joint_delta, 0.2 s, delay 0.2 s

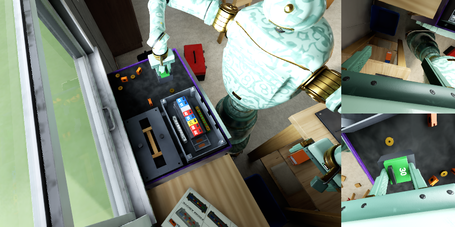R joints 119 67 -106 122 -115 111 -51, 387 -303 140, 0 0 -100, 93 -36 0, 44. L joints 148 70 -109 110 -123 150 -32, 347 367 303, -2 0 -100, -23 -97 0, 110. Torso joints 368. Base. Camera 676 194 907, -20 -35 -91, -77 63 -8

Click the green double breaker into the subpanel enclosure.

R494310558437567485624490 L499501500500500499500500
